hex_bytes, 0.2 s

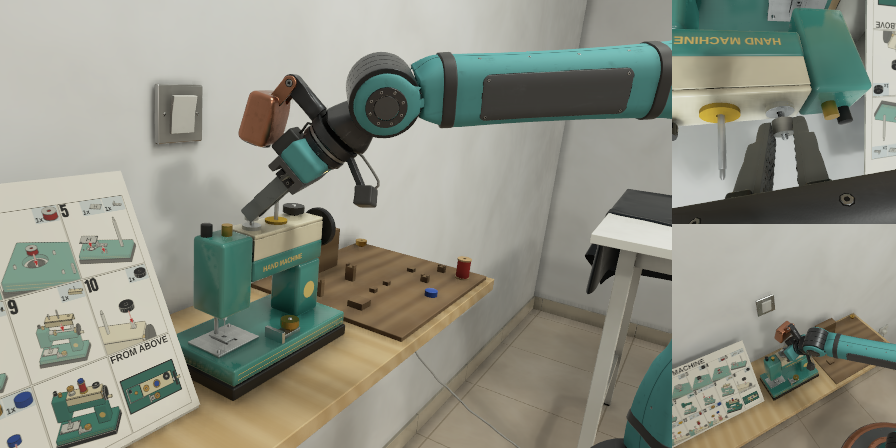R -92 187 727, -67 72 18, -26 0 -97, 17. Base. Camera 405, 2 27 96, 100 -7 0

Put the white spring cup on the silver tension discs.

81C7FF81F800800800E96800800800
